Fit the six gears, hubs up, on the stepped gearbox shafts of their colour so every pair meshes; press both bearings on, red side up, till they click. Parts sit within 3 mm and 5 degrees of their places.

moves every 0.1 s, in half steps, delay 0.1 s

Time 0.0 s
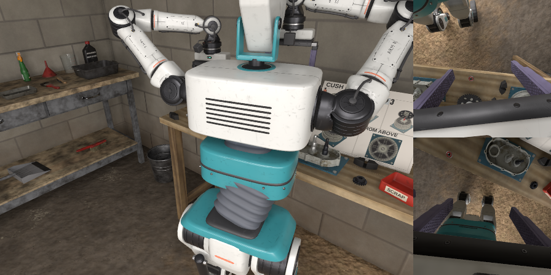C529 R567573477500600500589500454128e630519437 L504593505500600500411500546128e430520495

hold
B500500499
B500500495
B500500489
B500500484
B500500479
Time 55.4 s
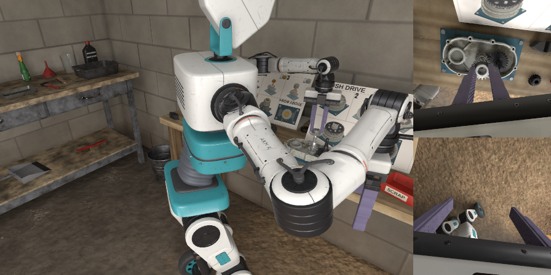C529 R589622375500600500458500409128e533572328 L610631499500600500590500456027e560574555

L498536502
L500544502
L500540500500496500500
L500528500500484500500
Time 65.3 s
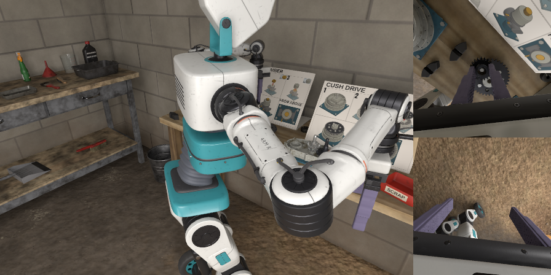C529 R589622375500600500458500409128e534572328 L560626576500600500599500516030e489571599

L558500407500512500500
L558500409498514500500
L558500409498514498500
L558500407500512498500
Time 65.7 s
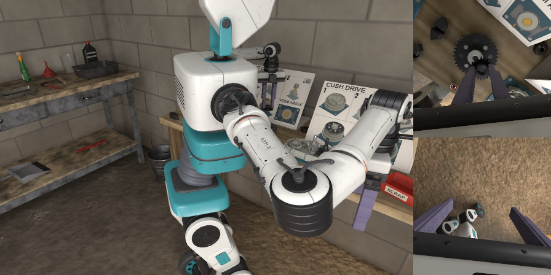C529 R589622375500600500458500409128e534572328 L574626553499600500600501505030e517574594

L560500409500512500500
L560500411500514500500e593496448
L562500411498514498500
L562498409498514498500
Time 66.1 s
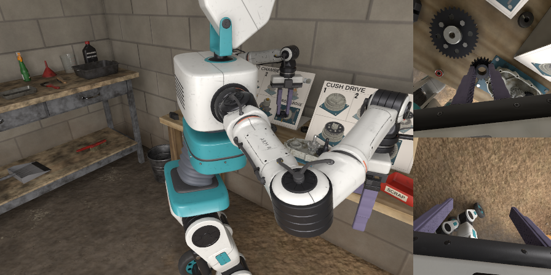C529 R589622375500600500458500409128e534572328 L586626535499600501600501496030e533575585

L562498411500514498500
L564500413500512498500
L566500413500512498500
L566500413500514498500
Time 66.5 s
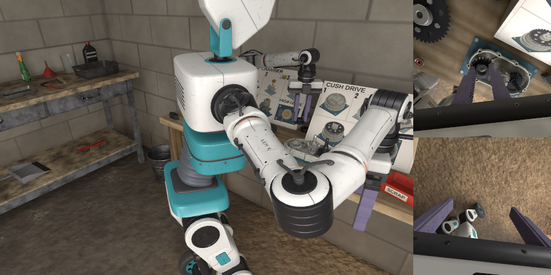C529 R589622375500600500458500409128e534573328 L600626515499600500599501486030e551574570

L566502413498514498500
L565506419498512498500
L553518435500510498500
L537524455500508496500
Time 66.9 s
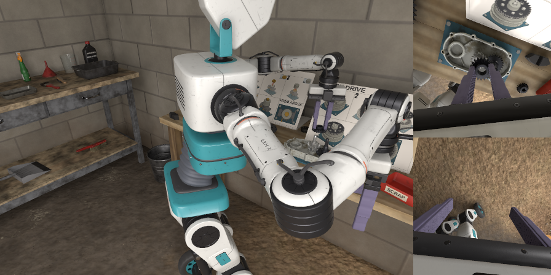C529 R589622375500600500458500409128e534573328 L614627496499600500597501476030e563572549

L520518480
hold
hold
hold
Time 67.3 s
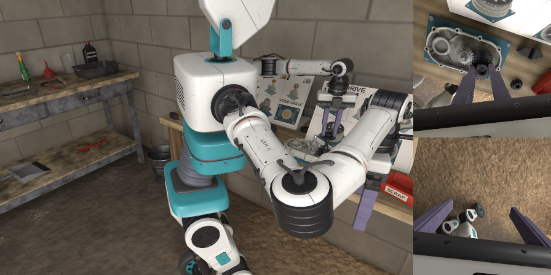C529 R589622375500600500458500409128e534573328 L619631490500600500596500473030e565573542

L500518500
L500536500
L500542502
L500538502500498500500
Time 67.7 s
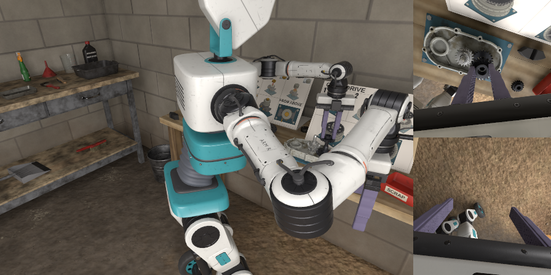C529 R589622375500600500458500409128e534573328 L619635490500600500596500473030e565575542

L500526500500484500500
L500514500500470500500
L500508500500464500500
L500506502500462500500
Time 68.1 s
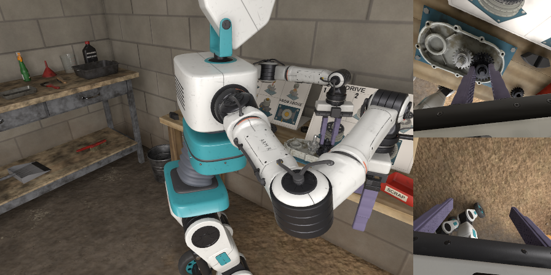C529 R589622375500600500458500409128e534573328 L619641491500600500599500488030e564579542

L500504502500462500500
L500502502500466500500
L498502502500480500500
hold
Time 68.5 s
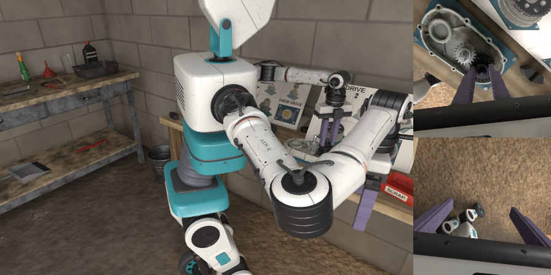C529 R589622375500600500458500409128e534573328 L619642491500600500599500512030e564580542

hold
L500498502502500502500
hold
hold
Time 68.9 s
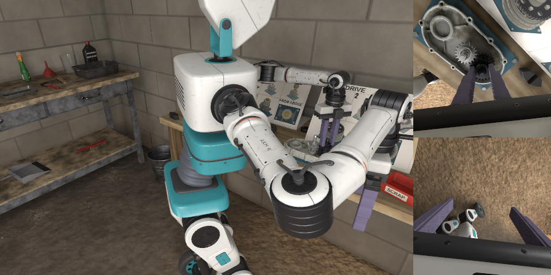C529 R589622375500600500458500409128e534573328 L619643490500600500599500515030e564580542

L500508500
L500516500
L500516500
L500510500500500500513
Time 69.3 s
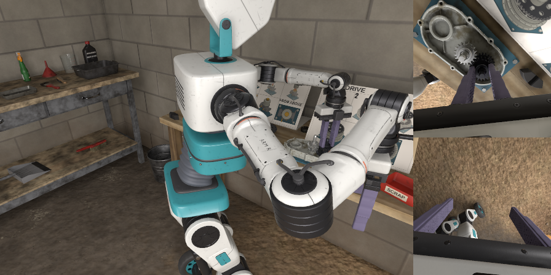C529 R589622375500600500458500409128e534573328 L619644491500600500599500515030e564581542

L500504500
hold
hold
hold
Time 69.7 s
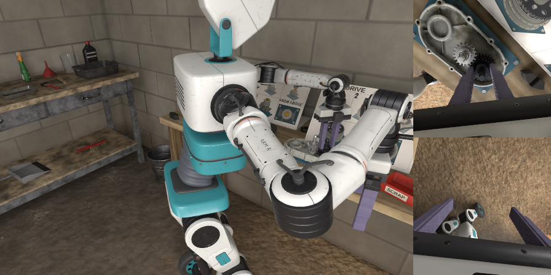C529 R589622375500600500458500409128e534573328 L619646491500600500599500515043e564581542

hold
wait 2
L498466500
L496432506
L483424530
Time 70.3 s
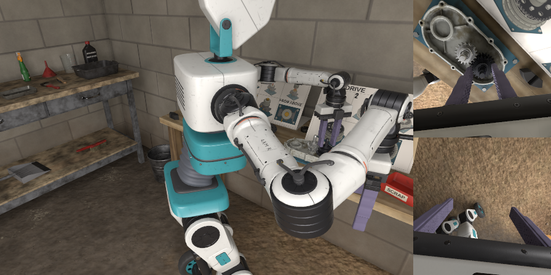C529 R589622375500600500458500409128e534573328 L619641491500600500599500515043e564580542

L467436557500502500500
L453462579500504500500
L446488591500504500516
L442502595
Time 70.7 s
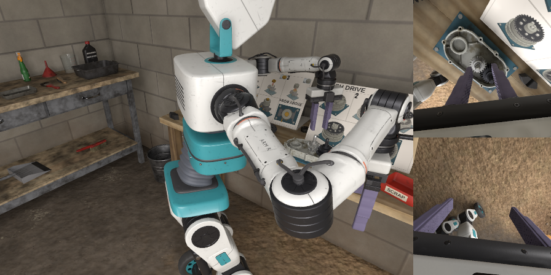C529 R589622375500600500458500409128e534573328 L611629504501600500599499513043e560575555

L442502597500502502500
L442502595500504504500
L440504595
L438504595500502502500
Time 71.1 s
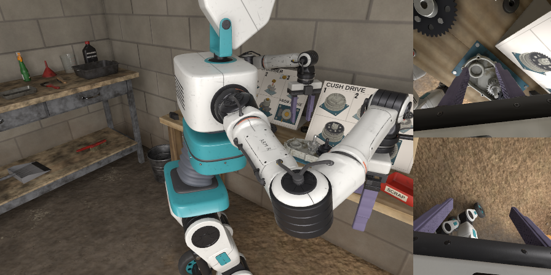C529 R589622375500600500458500409128e534573328 L597630528500600500599500511059e542576578

L438502593500502502500
L438502593500504502500
L438504591
L438502591502502502500
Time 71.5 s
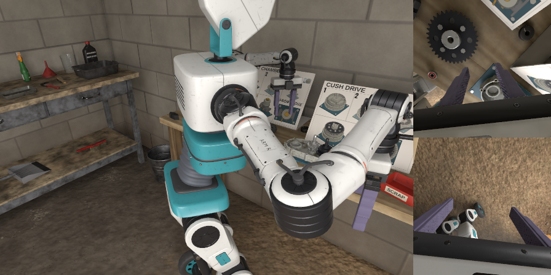C529 R589622375500600500458500409128e534573328 L583630548501600499600500509059e522576591

L438502591502504502500
L438502591
L438502589500502500500
L436502589500502500500
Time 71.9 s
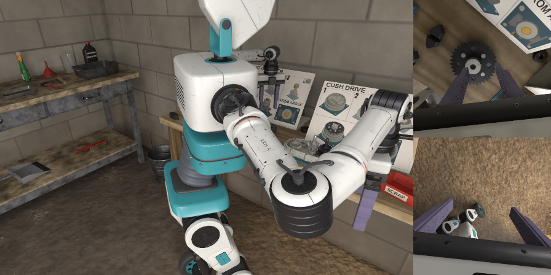C529 R589622375500600500458500409128e534573328 L571631566500600500600500507059e506575597

L434502589500502502500
L434502589502504502500
L434502587
L432502587500502500500
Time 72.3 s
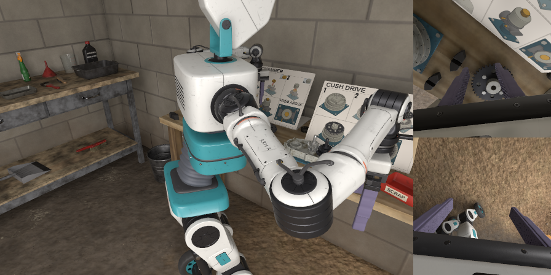C529 R589622375500600500458500409128e534573328 L557631585500600500600500504059e485571598

L432502587500502500500
L432502587
L432502587500504502500
L432502587
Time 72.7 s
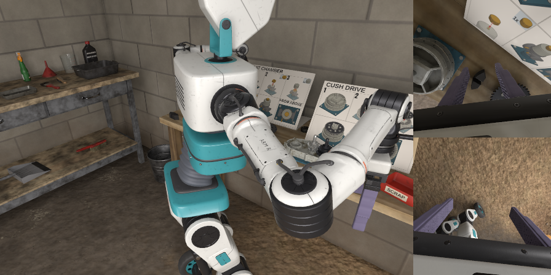C529 R589622375500600500458500409128e534573328 L541632605500600499600500503059e468566595

L430502585502502500500
L428502583502502500500e462494485
L428502583502504500500e474496488
L430510583e480494490
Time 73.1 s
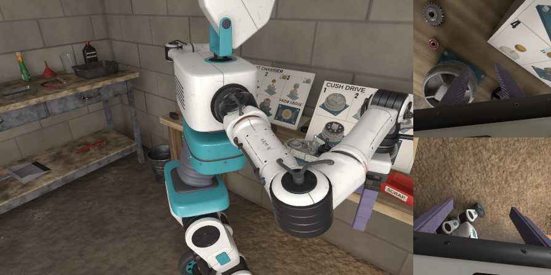C529 R589622375500600500458500409128e534572328 L526632623500600499600500501059e459563592

L429520581502502502500
L431530579502504500500
L431540577
L433548575502502500500
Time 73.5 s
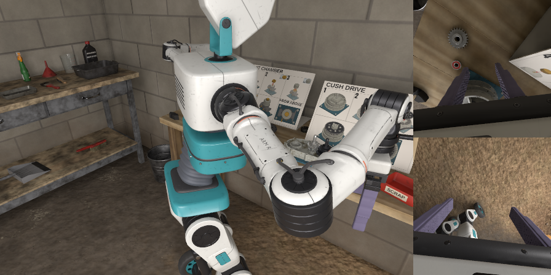C529 R589622375500600500458500409128e533572328 L508638643500600499600500498059e456562590

L437550569
L449544557502504502500
L463534541
L482518522
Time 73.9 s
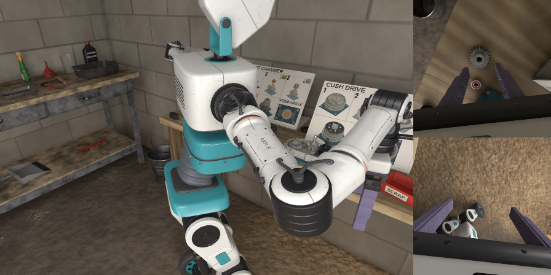C529 R589622375500600500458500409128e533572328 L498647655500600499600500496059e459563592

hold
hold
L500500500
L500504500500500500486
